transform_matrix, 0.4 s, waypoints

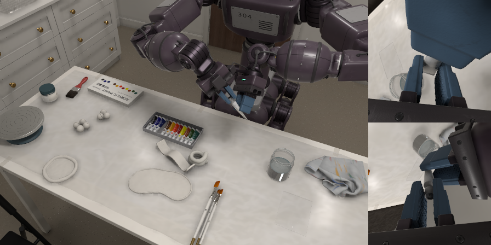R 710 63 266, -13 65 -75, -68 49 54, 13. L 693 109 222, 72 2 -70, -49 -70 -52, 19. Camera 1417 254 849, -65 -31 -69, -44 90 0
right matrix: -0.720 -0.681 -0.132 0.710 -0.584 0.492 0.646 0.063 -0.375 0.543 -0.752 0.266; gripper: 0.013
left matrix: 0.498 -0.486 0.719 0.693 -0.715 -0.699 0.022 0.109 0.492 -0.525 -0.695 0.222; gripper: 0.019

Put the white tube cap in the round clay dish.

right matrix: -0.775 -0.623 -0.109 0.719 -0.530 0.545 0.650 0.040 -0.345 0.561 -0.752 0.280; gripper: 0.010
left matrix: 0.498 -0.485 0.718 0.693 -0.715 -0.699 0.023 0.109 0.491 -0.525 -0.695 0.222; gripper: 0.017
